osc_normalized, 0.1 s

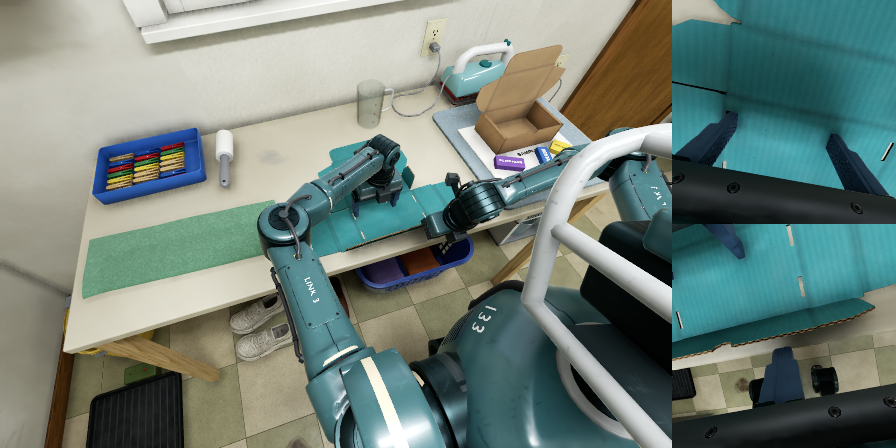R 377 -75 51, 30 7 -95, 1 -100 -7, 0. L 521 16 15, 1 0 -100, 0 -100 0, 100. Base. Camera 74 258 705, 52 -15 -84, -31 -95 -2

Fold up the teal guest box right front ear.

[0.005, -0.081, -0.028, 0.043, 0.098, 0.021, 1.00, 0.000, 0.000, 0.000, 0.000, 0.000, 0.000, -0.82, 0.000, 0.000, 0.000]
